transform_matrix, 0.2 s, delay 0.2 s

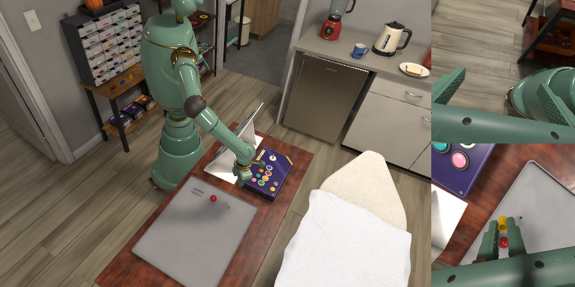R 271 -654 866, -1 0 -100, 14 -99 0, 13. L 209 352 867, 49 -42 -77, -65 -76 0, 110. Base. Camera 6 -1426 1930, 12 70 -71, 99 -14 3
right matrix: 0.989 0.144 -0.010 0.271 0.144 -0.990 0.000 -0.654 -0.010 -0.001 -1.000 0.866; gripper: 0.013
left matrix: 0.581 -0.652 0.488 0.209 -0.502 -0.758 -0.415 0.352 0.640 -0.004 -0.768 0.867; gripper: 0.110
base: 0.000 0.000 0.000

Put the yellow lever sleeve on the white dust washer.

right matrix: 0.980 0.200 -0.003 0.359 0.200 -0.980 -0.006 -0.604 -0.004 0.006 -1.000 0.867; gripper: 0.000
left matrix: 0.581 -0.652 0.488 0.209 -0.502 -0.758 -0.415 0.352 0.641 -0.004 -0.768 0.867
